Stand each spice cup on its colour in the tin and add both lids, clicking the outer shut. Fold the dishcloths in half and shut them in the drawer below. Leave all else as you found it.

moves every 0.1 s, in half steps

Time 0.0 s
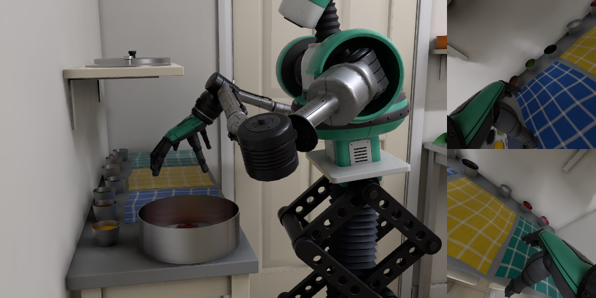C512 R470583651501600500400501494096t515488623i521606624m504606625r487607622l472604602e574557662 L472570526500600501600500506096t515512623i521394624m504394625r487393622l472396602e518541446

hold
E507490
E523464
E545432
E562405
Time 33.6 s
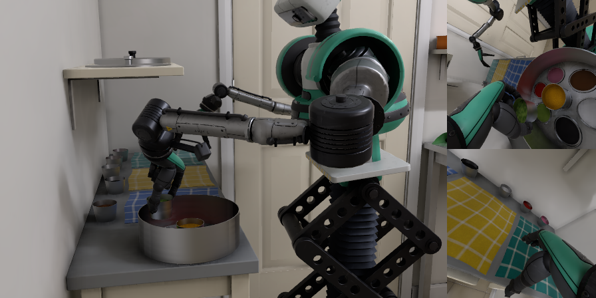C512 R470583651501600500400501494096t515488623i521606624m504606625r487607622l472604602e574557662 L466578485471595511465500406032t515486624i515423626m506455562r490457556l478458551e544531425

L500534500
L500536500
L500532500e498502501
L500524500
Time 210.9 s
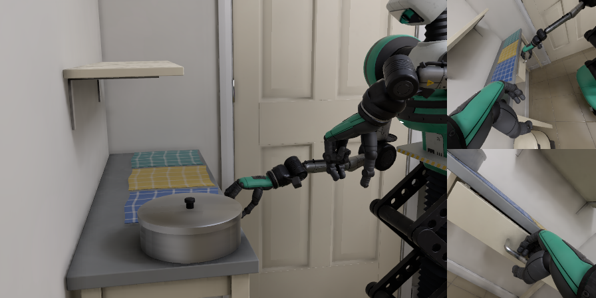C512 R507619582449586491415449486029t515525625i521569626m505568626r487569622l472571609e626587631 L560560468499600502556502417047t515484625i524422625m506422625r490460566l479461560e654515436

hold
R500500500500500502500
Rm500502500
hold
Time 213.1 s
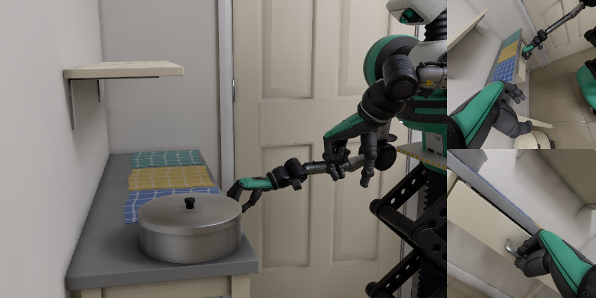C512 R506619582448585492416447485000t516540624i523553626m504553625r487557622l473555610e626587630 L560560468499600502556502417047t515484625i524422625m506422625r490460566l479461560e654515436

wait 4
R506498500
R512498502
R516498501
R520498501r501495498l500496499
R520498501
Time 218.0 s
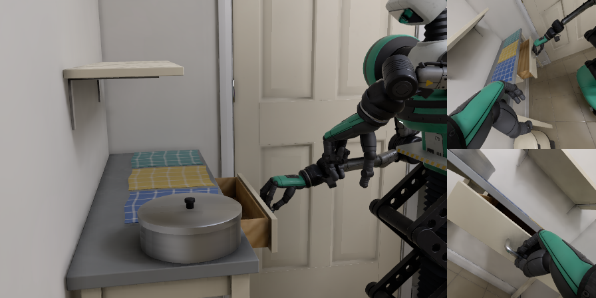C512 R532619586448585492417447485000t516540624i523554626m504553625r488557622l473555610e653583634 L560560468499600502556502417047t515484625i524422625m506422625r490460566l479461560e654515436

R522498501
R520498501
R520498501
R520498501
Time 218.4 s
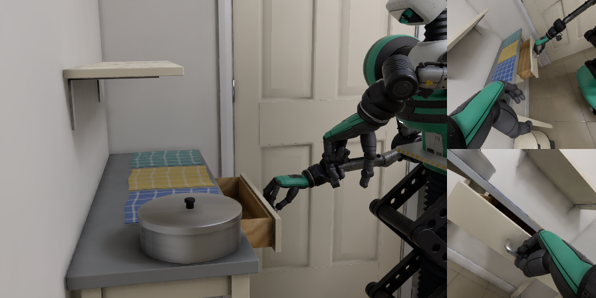C512 R534619587448585492417447485000t516540624i523554626m504553625r488557622l473555610e655583634 L560560468499600502556502417047t515484625i524422625m506422625r490460566l479461560e654515436

R520498501
R520498501
R522498501
R522498501
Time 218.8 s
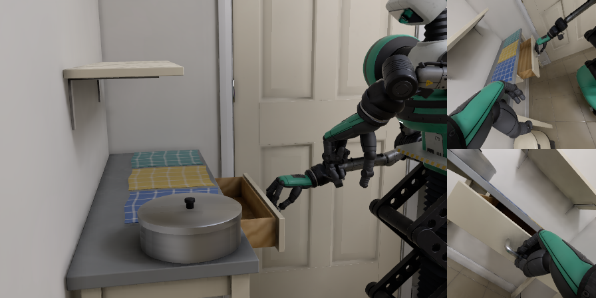C512 R537619587448585492417447485000t516540624i523554626m504553625r488557622l473555610e658582634 L560560468499600502556502417047t515484625i524422625m506422625r490460566l479461560e654515436

R520498501
R520498501
R520498501
R520498501
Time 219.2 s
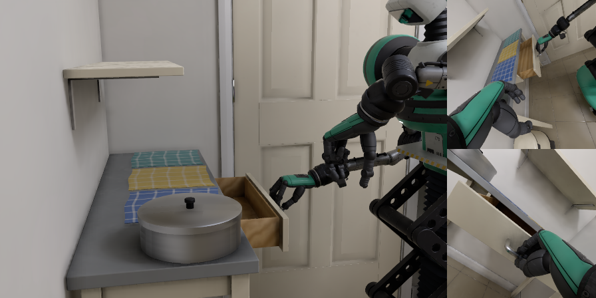C512 R539619588448585492417447485000t516540624i523554626m504553625r488557622l473555610e661580633 L560560468500600502556502417047t515484625i524422625m506422625r490460566l479461560e654515436

R520498501
R522498501
R522498501
R520498501
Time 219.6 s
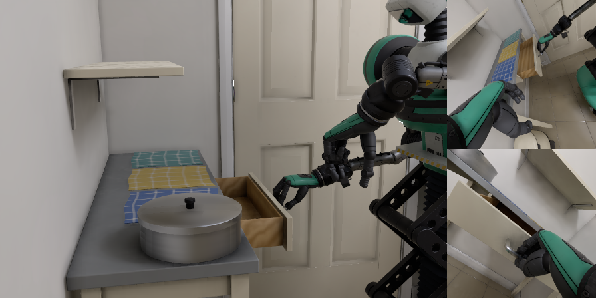C512 R542619588448585492417447485000t516540624i523554626m504553625r488557622l473555610e663579633 L560560468499600502556502417047t515484625i524422625m506422625r490460566l479461560e654515436

R520498501
R520498501
R520498501
R520498501
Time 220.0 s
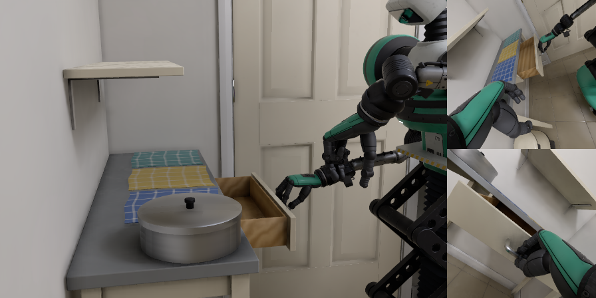C512 R544619589448585492417447485000t516540624i523554626m504553625r488557622l473555610e666578633 L560560468499600502556502417047t515484625i524422625m506422625r490460566l479461560e654515436

R522498501
R522498501
R520498501
R520498501
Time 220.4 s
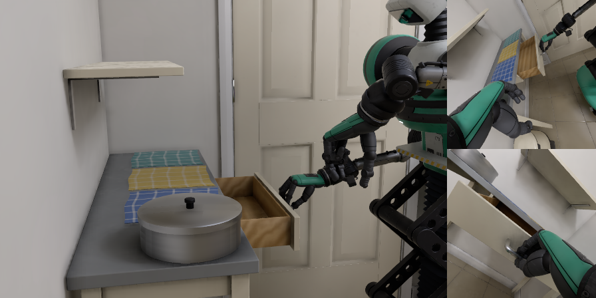C512 R547619589448585492417447485000t516540624i523554626m504553625r488557622l473555610e668577632 L560560468499600502556502417047t515484625i524422625m506422625r490460566l479461560e654515436

R520498501
R520498501
R520498501
R522498501
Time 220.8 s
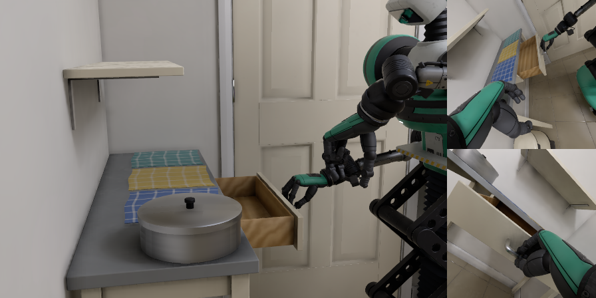C512 R549619589448585492417447485000t516540624i523554626m504553625r488557622l473555610e671575632 L560560468499600502556502417047t515484625i524422625m506422625r490460566l479461560e654515436

R522498501
R520498501496500500500
R520498501
R520498501
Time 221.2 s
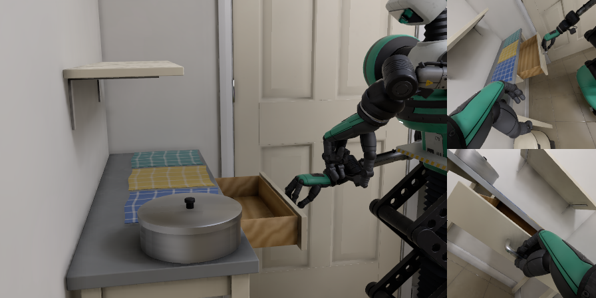C512 R551619590447585492417447485000t516540624i523554626m504553625r488557622l473555610e674573631 L560560468499600502556502417047t515484625i524422625m506422625r490460566l479461560e654515436

R520498501
R520498501
R522498501
R522498501
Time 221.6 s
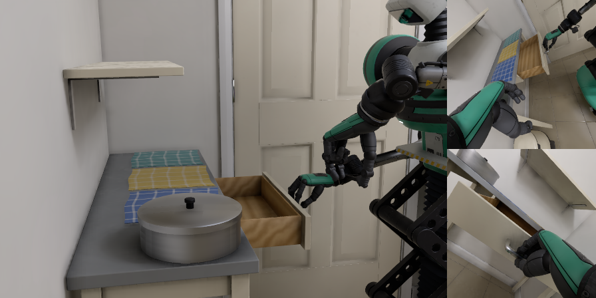C512 R554619590447585492417447485000t516540624i523554626m504553625r488557622l473555610e676572630 L560560468499600502556502417047t515484625i524422625m506422625r490460566l479461560e654515436

R520498501
R520498501
R520498501
R520498501
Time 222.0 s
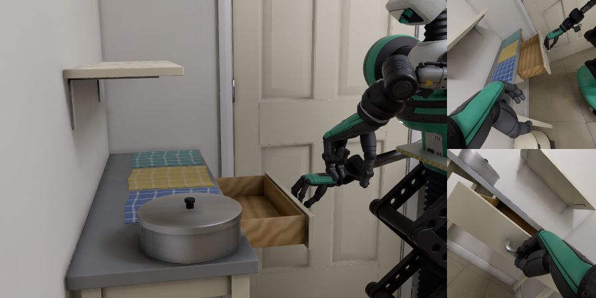C512 R556619591447585492417447485000t516540624i523554626m504553625r488557622l473555610e679570629 L560560468499600502556502417047t515484625i524422625m506422625r490460566l479461560e654515436

R522498501
R522498501
R520498501
R520498501
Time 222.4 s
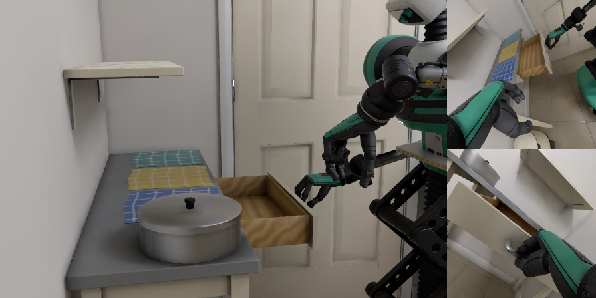C512 R559619591447585492417447485000t516540624i523554626m504553625r488557622l473555610e681568628 L560560468499600502556502417047t515484625i524422625m506422625r490460566l479461560e654515436

R520498501
R518498501
hold
hold
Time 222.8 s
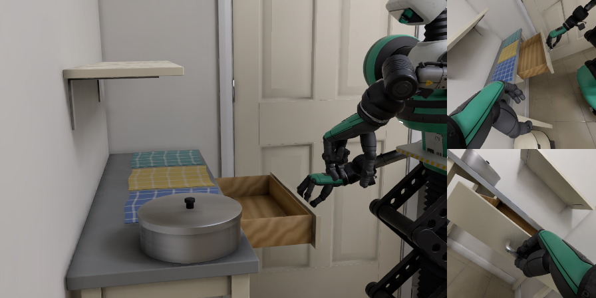C512 R561619592447585492417447485000t516540624i523554626m504553625r488557622l473555610e683566627 L560560468499600502556502417047t515484625i524422625m506422625r490460566l479461560e654515436

hold
R502498500500500500500
hold
hold
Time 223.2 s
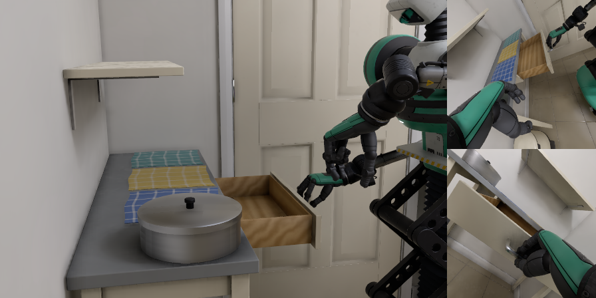C512 R561619592447585492417447484000t516540624i523553626m504553625r488556621l473554610e682567627 L560560468499600502556502417047t515484625i524422625m506422625r490460566l479461560e654515436

hold
R500500500500500500500
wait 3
Rt502524489i497485494m501495497r500497499l500498499
Rt500507497i499496498m500499499r500499500l500499500
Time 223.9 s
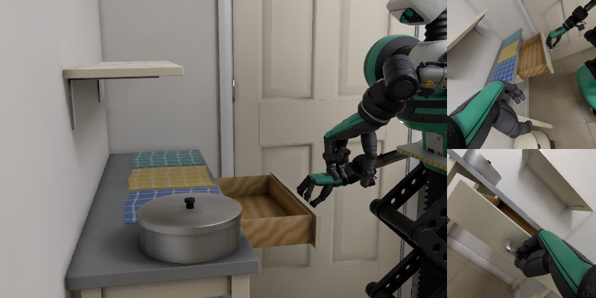C512 R561619591447585493417447483000t516539624i522554626m504553625r488556621l473554610e682567627 L560560468499600502556502417047t515484625i524422625m506422625r490460566l479461560e654515436

Rt500499500i500501500m500501500r500501500l500501500
Rt500499500i501501500m500501500r500502500l500502500
Rt500499500i501502500m500502500r500502500l500502500
Rt500498500i500502500m500502500r500503500l500502500
Rt500494500i500510500m500507500r500506500l500508500
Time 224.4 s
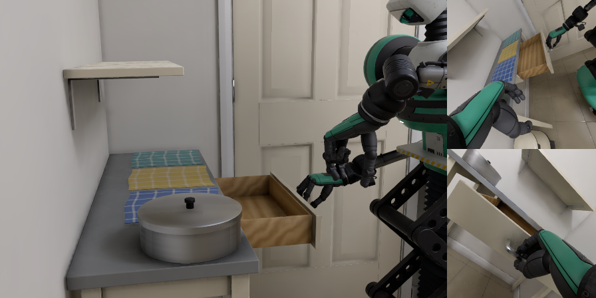C512 R561619592447585493417447484004t516537624i523556626m504555625r488559622l473557610e682567627 L560560468499600502556502417047t515484625i524422625m506422625r490460566l479461560e654515436

Rt499489500i499512499m500512500r500509500l499515500
Rt499489500i499511499m500512500r500510500l499514499
Rt499493500r500506500l500507499
R500498500i499502500r500502500l500502500
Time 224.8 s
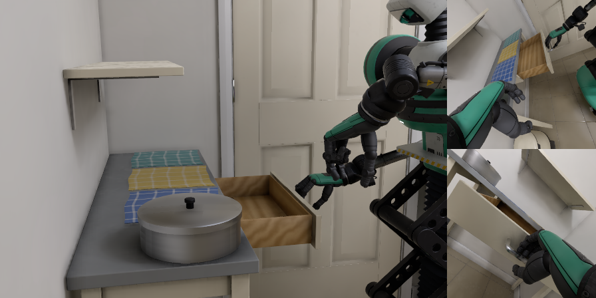C512 R561619592447585492417447484027t515526624i522569625m504566624r488569622l472571609e682567627 L560560468499600502556502417047t515484625i524422625m506422625r490460566l479461560e654515436

Rm500504501
Rm500504501
Rm500505501
hold
Rm500506501
hold
R500498500m500506502
R508492500498500500500m500506502 L496502504500496500500
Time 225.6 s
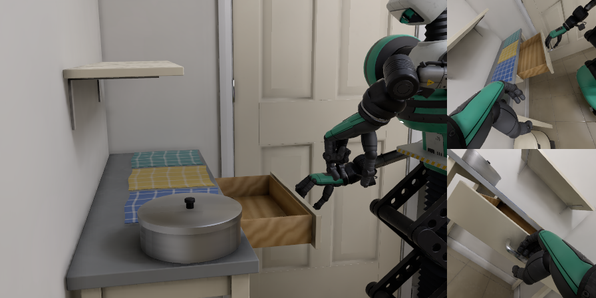C512 R561619592447585492417447484029t515525624i521569625m504568625r488569622l472571610e683566627 L560560468499600502557502418047t515484625i524422625m506422625r490460566l479461560e654515436

R514486501496502498500m500506502 L492506510500490500500
R518478501496502498500 L489508518500484500500
R520472495498500496500m500498499 L485510523500480500500
R519468473499500486500m500496499 L485510525500478500500
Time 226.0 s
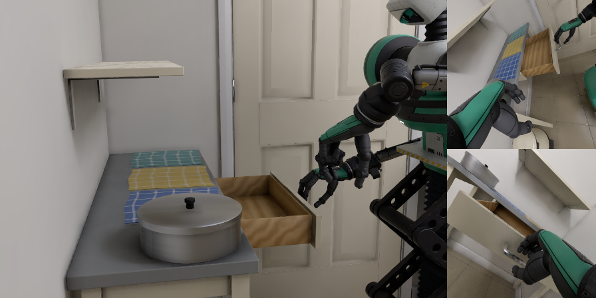C512 R565614591449586491415449486031t515525624i521569625m504572626r488569622l472571610e686563628 L557562472500600502566501425047t515484625i524422625m506422625r490460566l479461560e653515436

R516466449501502476500e470518555 L485510523500478500500
R511462430503500472500e440544556 L485510523498478500500
R507462424503500470500e419560535 L483510523498478500500
R503462422505498470500e408570505 L483512523500478500500
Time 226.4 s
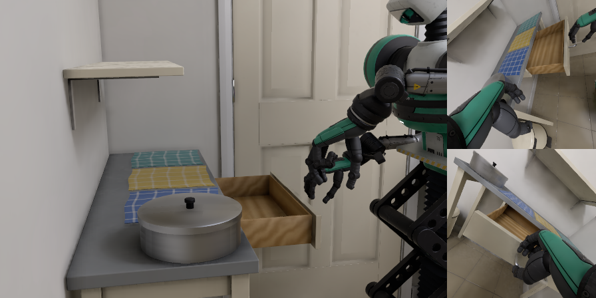C512 R568606576468594493407467486029t515525624i521569625m504569626r488569622l472571610e675570637 L554564477500600501578501437047t515484625i524422625m506422625r490460566l479461560e652515436

R501462424505494470500e401570478 L483510523500478502500
R497462428505492472500e396566460 L485512523500478500500
R493460432505492472500e390556446 L485510525500480500500
R482458439505492476500e382544442 L485510523500480500500
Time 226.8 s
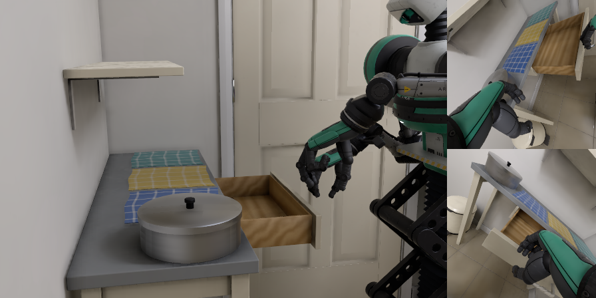C512 R568599563485599495403484480029t515525624i521569625m504569626r488569622l472571610e654584630 L551566481500600501585501448047t515484625i524422625m506422625r490460566l479461560e649516436

R468456445505490480500e374532445 L485510523500478502500
R452454452503490484500e366520445 L485510525500478500500
R442452454503490486500e362504447 L485510525500478500500
R440454458502490488500e368490461 L483510523498478500500
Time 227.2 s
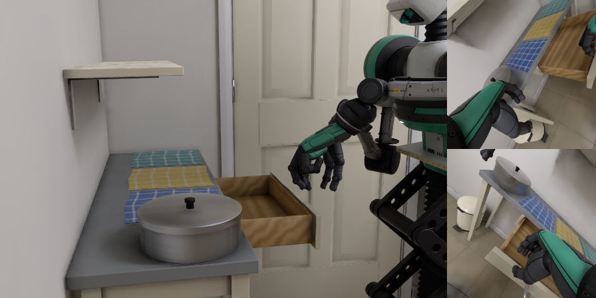C512 R559589551499600498404498472029t515525624i521569625m504569626r488569622l472571610e627588618 L547569486500600501593501464047t515484625i524422625m506422625r490460566l479461560e645517437

R441454462502490494500e381478474 L483510523498478500500
R439458466500490498500e391472486 L485510525500478500500
R437460468498490500500e398464494 L485510525500478500500
R433462473498490500500e404458502 L485510523500478500500
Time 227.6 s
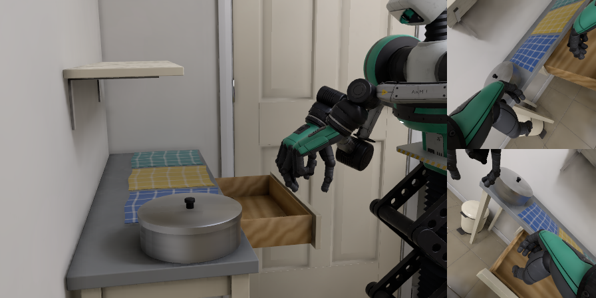C512 R546580544501600499406500465029t515525624i521569625m504569626r488569622l472571610e603583614 L544571491500600500598500480047t515484625i524422625m506422625r490460566l479461560e639518437

R433464477498490500500e412454505 L485510523500480500500
R443472482498492500500e430458509 L489508518500484500500
R458480490e450466510 L492506512500488500500
R478490495500498502500e474482507
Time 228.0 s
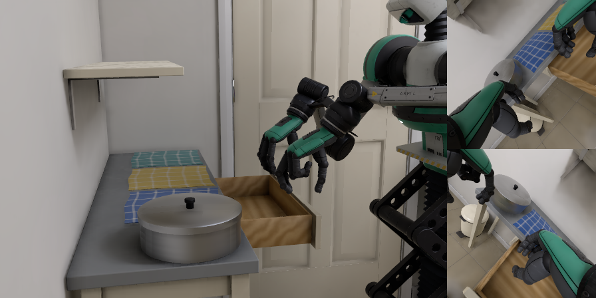C512 R535575540501600499408501461029t515525624i521569625m504569626r488569622l472571610e587574616 L541573494500600500600500490047t515484625i524422625m506422625r490460566l479461560e633519438

R494496498 L500500502
hold
hold
hold
Rt500496501i500506501m500503500r500499499
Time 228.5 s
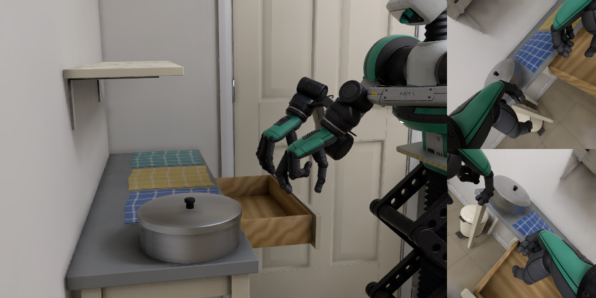C512 R535575540501600499408500460030t515524624i521569625m504569626r488569622l472571610e586573616 L541573494500600500600500490047t515484625i524422625m506422625r490460566l479461560e633519438

Rt499484502i501516502m500513501r500486492l501495499
Rt500472501i502528501m501526502r502472472l505478487
Rt500469498i502527498m502530500r502475457l507467466
Rt501478496m502524498r502487457l504476457
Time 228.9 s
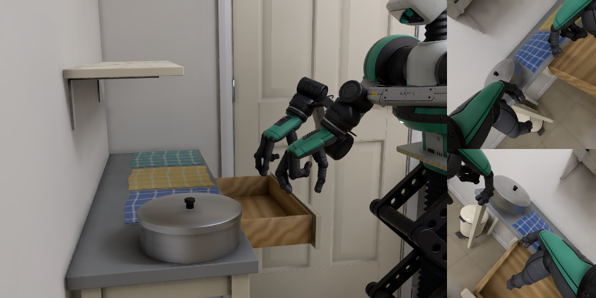C512 R535575540501600499408500460089t515494625i523599626m505598627r490540585l478541586e586573616 L541573494500600500600500490047t515484625i524422625m506422625r490460566l479461560e633519438

Ri501510497r501497476l501492467
Rt500496499r500500492l500500486
Rr500500498
Ri500501500r500501496l501500497
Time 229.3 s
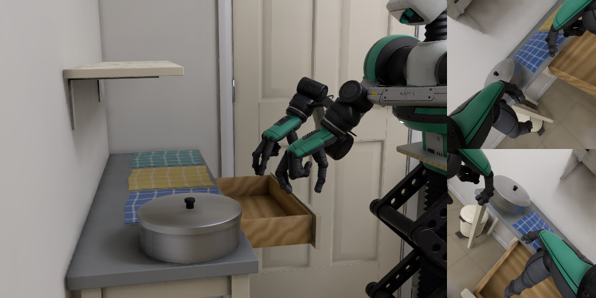C512 R535575540501600499408500460096t515487623i524606624m506606625r490540569l479539563e586573616 L541573494500600500600500490047t515484625i524422625m506422625r490460566l479461560e633519438

Rr500501497l500501497 B501497500
Rr500500498 B505488500
Rl500500499 B512474499
L496498508498500500500 B518461499
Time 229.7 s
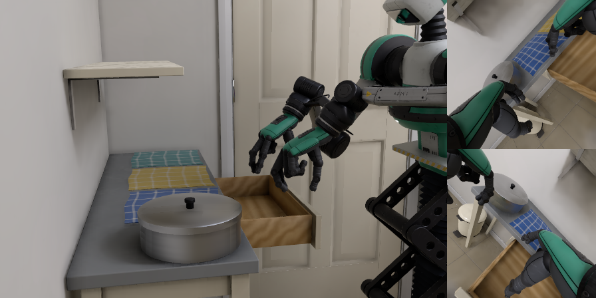C512 R531575545500600499408500460096t515488623i524606624m506606625r490540566l479539560e583573620 L538573500500600501600500490047t515484625i524422625m506422625r490460566l479461560e630519443

R492502510498500498500 B523452499
L494500508 B525447499
B525447499
B522452499
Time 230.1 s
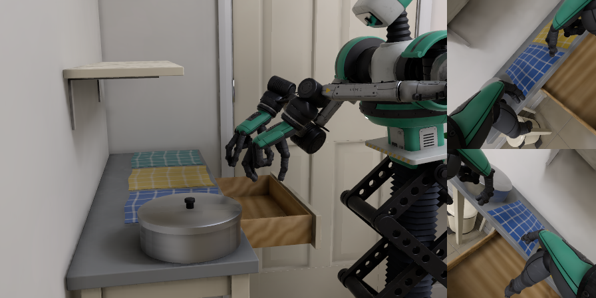C512 R518575565501600498408500461096t515488623i524606624m506606625r490540566l479539560e570573640 L524573519500600500599500490047t515484625i524422625m506422625r490460566l479461560e616519462

B518462499
B512474500
B505488500
hold
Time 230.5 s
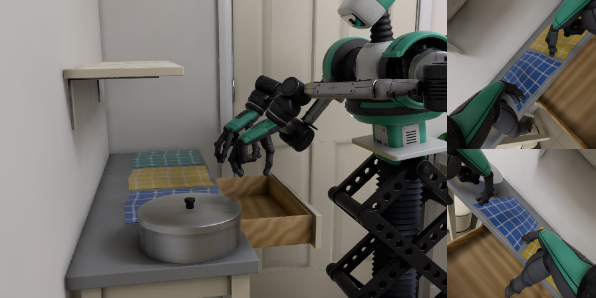C512 R510575576501600498408500461096t515488623i524606624m506606625r490540566l479539560e563573651 L517573530500600500599500490047t515484625i524422625m506422625r490460566l479461560e608519473

hold
hold
hold
hold
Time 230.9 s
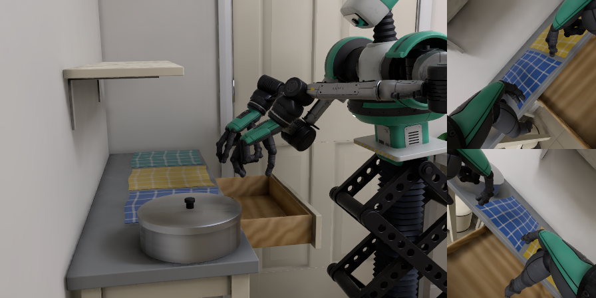C512 R511575575501600499408500461096t515488623i524606624m506606625r490540566l479539560e563573650 L517573529500600500599500490047t515484625i524422625m506422625r490460566l479461560e608519473

hold
hold
hold
R486500497t500505501i500492501m500495500e484488507 L486500497t500505500i500495500m500495500
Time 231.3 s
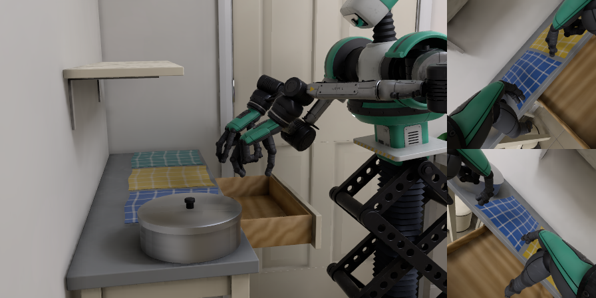C512 R511575575501600499408500461096t515488623i524606624m506606625r490540566l479539560e563573651 L517573529500600500599500490047t515484625i524422625m506422625r490460566l479461560e608519473

R468500495t500510501i500486501m500489500e468474511 L468502493t500507500i500493500m500493500
R448502492500498500500t500511501i500486501m500488500e457462516 L448504490
R435504487500498500500t500513500i500488500m500488500e453454514 L435506487
R431506487t500512500i500495500m500489500e450448512 L431510483
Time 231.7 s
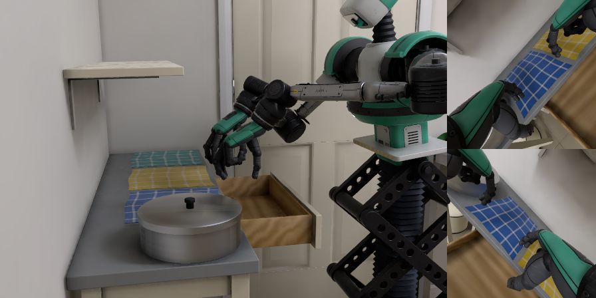C512 R499576573501600499408501460072t515503624i524588626m506591625r490540566l479539560e555566653 L506574527500600500599500490060t515491625i524416625m506416625r490460566l479461560e601520475

R431508487500498502500t500505500i500496500m500495500e456448508 L431512483
R431510489t500502500i500500499m500499500e468460495 L433516485
R431510487500498502500t500507500i500496500m500498500r500501499l500500499 L435516487500498502500
R435512487t500502500i500499500r500501500l501500500 L435520485
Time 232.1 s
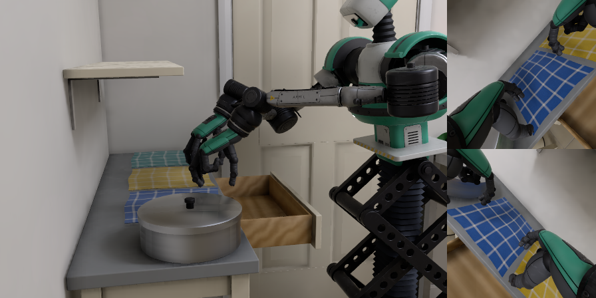C512 R485578570501600500409501459061t515510624i524585625m506587625r490540566l479539559e548557652 L492577524500600501600500490060t515491625i524416625m506415625r490460566l479461560e592522480

R435514487t500505500i500496500m500496500l500500499 L435520485
R437518487t500498500i500501500m500499500l500500501 L437524485
R437524487i500501500l500500501 L439526487
R439530487t500498500i500501500l501500500 L441530487
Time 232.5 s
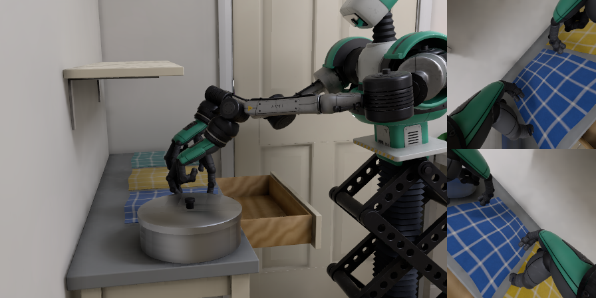C512 R472583568501600500409501459061t515509624i524585625m506585625r490541566l479539560e545552645 L478582521500600501600500490060t515491625i524416625m506415625r490460566l479461560e582525486

R443534486 L443534486
R453530488 L453532488
R468524491 L468522491
R484512495 L484512497
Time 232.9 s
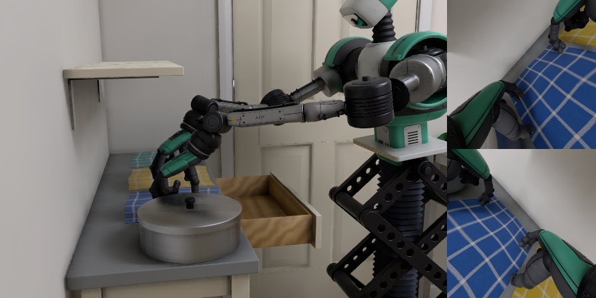C512 R463588565501600500409501458061t515509624i524585625m506585625r490541566l479539560e544548637 L469588519500600501600500491060t515491625i524416625m506415625r490460566l479461560e575528493

hold
L500498500498500500500
hold
hold
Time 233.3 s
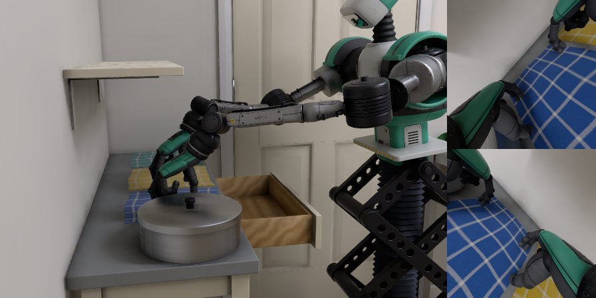C512 R463588565500600500409500458061t515509624i524585625m506585625r490541566l479539560e544547637 L469588518500600500600500491060t515491625i524416625m506415625r490460566l479461560e574528494

R500502500
R502504500 L500504500
R502508500 L498510500
R502512500 L498512502
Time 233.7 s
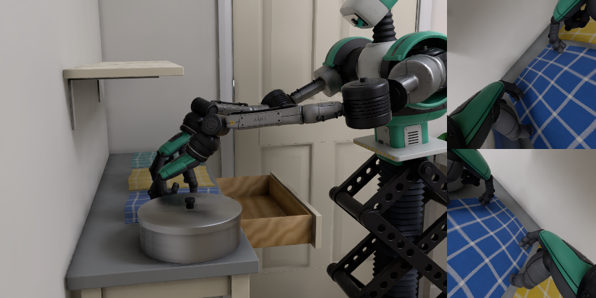C512 R463590565500600500409500459061t515509624i524585625m506585625r490541566l479539560e544548637 L469590519500600500600500491060t515491625i524416625m506415625r490460566l479461560e574529494

R502514498 L498510502
R504512498 L498510502
R504510498 L498512502
R502508500 L498510500
